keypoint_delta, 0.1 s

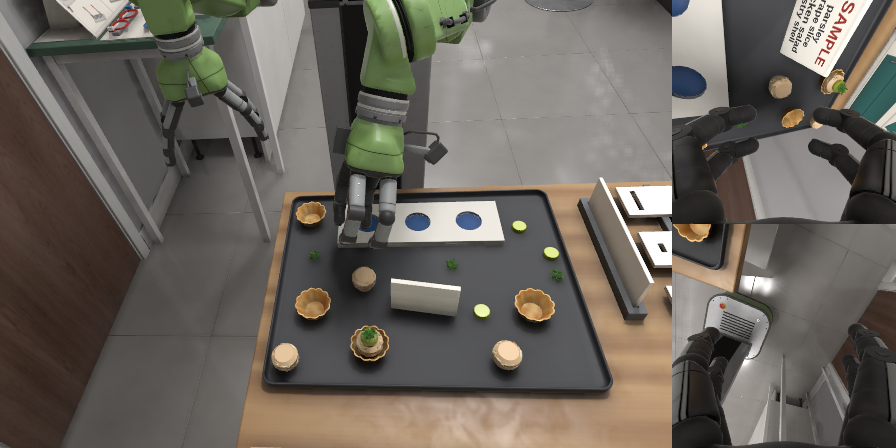R -235 428 592, 0 100 0, -95 0 -31, 126, tips 18 -74 147, 18 74 147, -18 74 147, -18 -74 147. L -19 449 390, -26 85 -45, 14 -42 -89, 52, tips 18 34 134, 18 -33 133, -18 -33 133, -18 34 133. Base. Camera 1413, -7 73 67, 100 10 0

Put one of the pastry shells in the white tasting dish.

R500500500 L485507485465484497528506489t500500500i500499500m500499500r500501500 B500500500
